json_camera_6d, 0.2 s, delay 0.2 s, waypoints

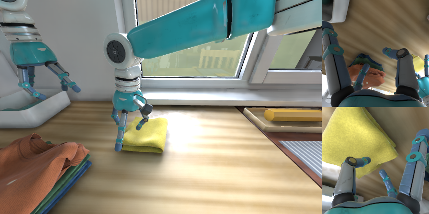R -96 60 362, -8 86 51, -99 -11 3, 32, tips 0 -23 123, 95 0 110, 0 23 122, -94 0 110. L -316 -47 339, 3 87 50, 28 -49 83, 47, tips 0 30 123, 96 0 108, 0 -30 124, -96 0 108. Base. Head 0 30. Camera 276, 0 -87 -50
{"right": {"position": [-0.096, 0.060, 0.362], "rotation": [-0.080, 0.500, -0.863, -0.993, -0.112, 0.027], "gripper": 0.032, "thumb": [0.000, -0.023, 0.123], "index": [0.095, 0.000, 0.110], "middle": [0.000, 0.023, 0.122], "ring": [-0.094, 0.000, 0.110]}, "left": {"position": [-0.316, -0.047, 0.339], "rotation": [-0.960, -0.110, 0.258, 0.279, -0.485, 0.829], "gripper": 0.047, "thumb": [0.000, 0.030, 0.123], "index": [0.096, 0.000, 0.108], "middle": [0.000, -0.030, 0.124], "ring": [-0.096, 0.000, 0.108]}, "base": [0.000, 0.000, 0.000], "head": [0.000, 0.524]}

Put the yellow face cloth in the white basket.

{"right": {"position": [-0.108, 0.060, 0.362], "rotation": [-0.080, 0.497, -0.864, -0.992, -0.127, 0.019], "gripper": 0.026, "thumb": [0.000, -0.021, 0.122], "index": [0.096, 0.000, 0.108], "middle": [0.000, 0.021, 0.122], "ring": [-0.096, 0.000, 0.109]}, "left": {"position": [-0.317, -0.046, 0.339], "rotation": [-0.961, -0.108, 0.254, 0.274, -0.487, 0.829], "gripper": 0.047, "thumb": [0.000, 0.030, 0.123], "index": [0.097, 0.000, 0.108], "middle": [0.000, -0.029, 0.124], "ring": [-0.097, 0.000, 0.108]}, "base": [0.000, 0.000, 0.000], "head": [0.000, 0.523]}
